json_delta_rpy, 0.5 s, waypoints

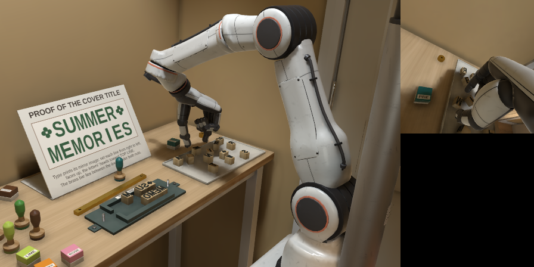R 591 -202 59, -2 -2 -100, -20 -98 3, 28, tips 21 32 177, 22 101 179, 9 62 105, -14 57 94, -30 55 85. Base. Camera -209 731 571, 60 -71 -37, -75 -66 5

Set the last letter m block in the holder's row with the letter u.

{"arm": {"position": {"x": 1.1, "y": -3.4, "z": -4.9}, "rotation": {"roll": -0.7, "pitch": -0.6, "yaw": -0.4}, "thumb": {"thumb_x": 0.2, "thumb_y": 0.2, "thumb_z": 0.0}, "index": {"index_x": -0.1, "index_y": 0.1, "index_z": 0.0}, "middle": {"middle_x": 0.0, "middle_y": -0.4, "middle_z": -0.6}, "ring": {"ring_x": 0.0, "ring_y": 0.0, "ring_z": -0.1}, "little": {"little_x": 0.3, "little_y": 0.0, "little_z": 0.2}}, "base": {"forward": -0.1, "left": 0.1, "turn_left": 0.0}}
